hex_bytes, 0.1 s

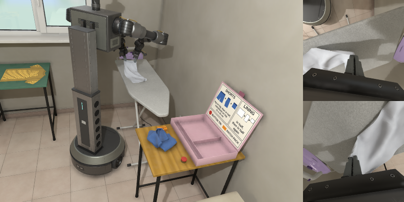R -89 852 2105, -16 94 30, -17 27 -95, 2. L -188 853 2122, 25 94 22, 17 -27 95, 2. Base. Camera 1049, 5 53 85, 100 -9 0

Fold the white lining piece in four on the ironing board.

7FC8057FE81481C810FE18067FC7FE800800800FFF800800800
